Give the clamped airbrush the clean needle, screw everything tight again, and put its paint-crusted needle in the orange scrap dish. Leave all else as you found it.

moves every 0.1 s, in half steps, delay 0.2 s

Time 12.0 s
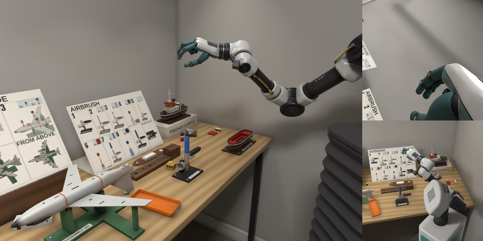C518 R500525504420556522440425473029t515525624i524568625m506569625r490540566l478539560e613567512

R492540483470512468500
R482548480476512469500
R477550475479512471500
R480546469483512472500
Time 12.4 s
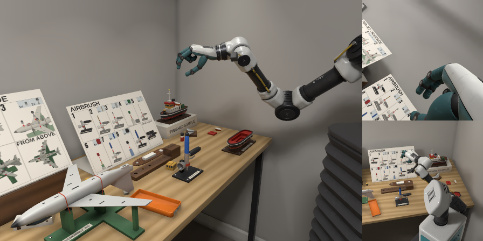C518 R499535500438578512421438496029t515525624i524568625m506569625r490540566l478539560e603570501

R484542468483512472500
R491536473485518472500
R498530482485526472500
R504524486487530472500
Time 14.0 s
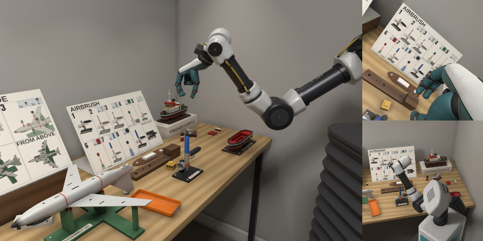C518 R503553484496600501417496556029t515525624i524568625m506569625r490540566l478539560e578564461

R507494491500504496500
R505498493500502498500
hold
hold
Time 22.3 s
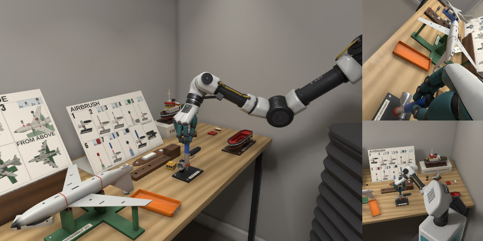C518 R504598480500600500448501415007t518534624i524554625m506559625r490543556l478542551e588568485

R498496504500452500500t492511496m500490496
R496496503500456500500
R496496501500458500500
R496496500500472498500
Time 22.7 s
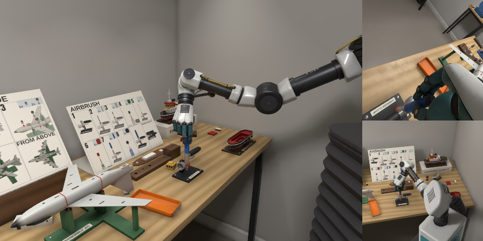C518 R504598481500600500498500400007t516535623i524554625m506560625r490543556l478542551e574551480

hold
R498496500502498500500
hold
hold
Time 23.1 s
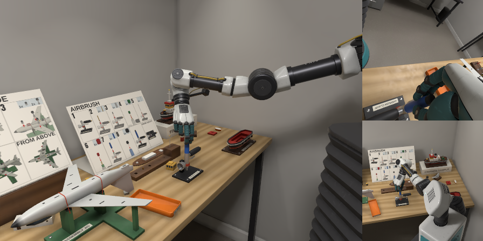C518 R504598481500600499514499401007t515535623i524554625m506560626r490543556l478542551e569542478

Rt495511496m499488495
Rt497506498i499497499m500493497
Rt500501500i500499500m500499500
R496496500500500500500t500498500i500502500m500502500
R496496498500498500500t499496500i500504500m500504500
Rt499494500i500508500m500505500r500499502l500499501
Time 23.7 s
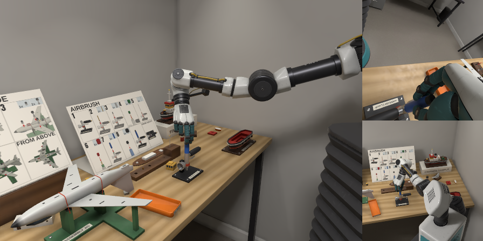C518 R504598481500600500515500401008t516534624i525555625m507561626r490543556l478542551e569543478

R502496496500498498500i499508499m500504499r500498504l500499504
R504496499500504498500t500498501i498507500r501497505l500499503
R504494499500518500500t500499501r500499506l501499505
R506494499500530500500i499500500m500499500
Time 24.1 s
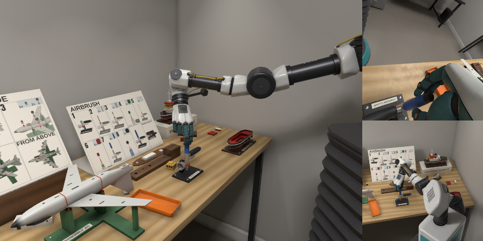C518 R502598481500600500516500401021t515529624i525563625m507566626r490542557l478541552e568540477

R508496497500534500500r500500504l500500503
R506494497500534500500i500498500l500500502
R504496497500534500500r500500502l500500502
R502496496500538500500
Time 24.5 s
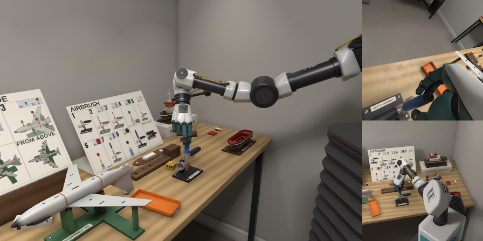C518 R503598481500600500500500400023t515528625i523566625m507566625r490541564l478540557e574551480

R502498498500556500500r500500501
R502498498500580500500
R504498499500598500500l501499501
R504496499500608500500
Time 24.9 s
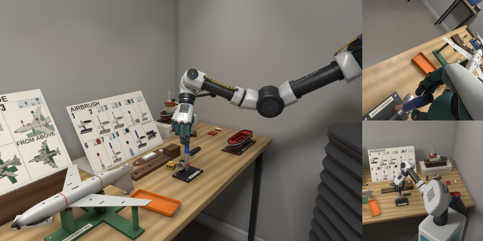C518 R503598481500600501471501404022t515528625i523565625m507565625r490541566l478540559e582561484

R502496496500612502500
R500496496500612502500
R500496496500586502500
R500496496500544500500
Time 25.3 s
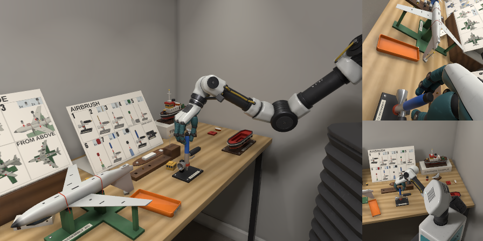C518 R503598482501600500416501446022t515528625i523565625m507565625r490540566l479539560e596575484

hold
hold
hold
R502496498500542500500
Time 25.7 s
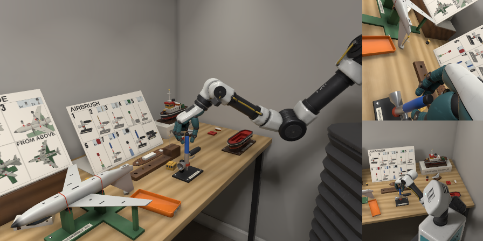C518 R503598481500600500402500482022t515528625i523565625m507565625r490540566l479539560e599580477

R502496498500586500500
R503498494502610500500
R503496494502614500500
R500496496502616500500
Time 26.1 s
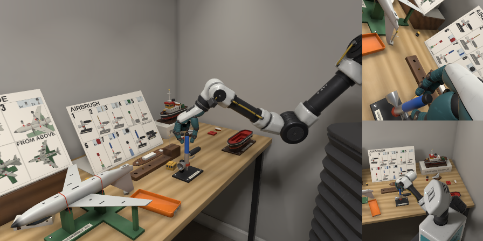C518 R503598482500600499400500509022t515528625i523565625m507565625r490540566l479539560e599582471

R500496500502606500500
R502494500502570500500
hold
hold
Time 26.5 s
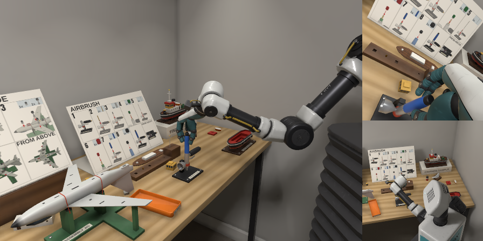C518 R503598481500600499440500580022t515528625i523565625m507565625r490540566l479539560e592578453

hold
hold
R500498496500544498500
R500498498500588498500
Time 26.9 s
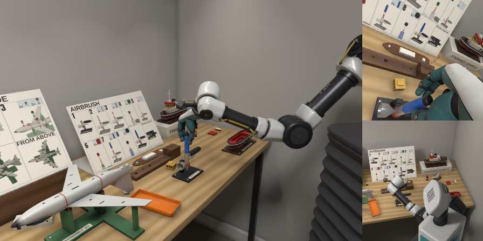C518 R503597481500600500445500584022t515528625i523565625m507565625r490540566l479539560e592578453

R499496496502608500500
R500496498502608500500
R504494499502594500500
R504494500500580500500
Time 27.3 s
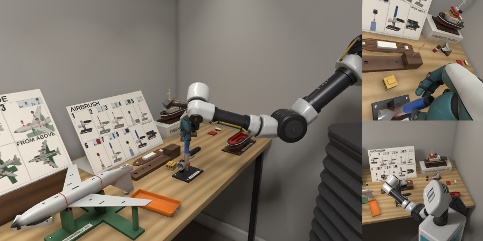C518 R503598481500600499489501599022t515528625i523565625m507565625r490540566l479539560e583569450

R504496500500568500500
R504494500500552500500
R504494499500528500500
hold
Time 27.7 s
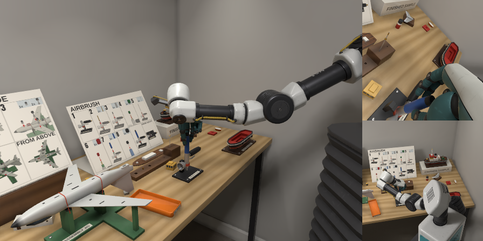C518 R503598481500600500545500589022t515528625i523565625m507565625r490540566l479539560e571552450

hold
hold
Rt500506500i500496500m500495500
hold
